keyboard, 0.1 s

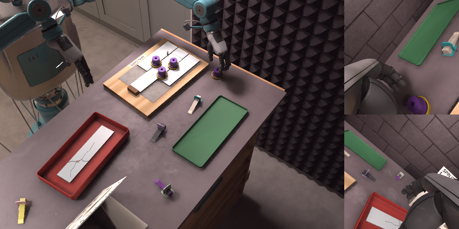R -332 881 871, 0 100 0, 69 0 -72, 96, tips 15 -12 123, 21 106 124, 4 106 125. L 139 1062 1080, 0 100 -1, -56 0 83, 54, tips 15 -12 124, 24 -81 125, 6 -81 125. Base. Camera 1130, -3 79 62, 100 3 0

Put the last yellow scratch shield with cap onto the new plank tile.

L> f1
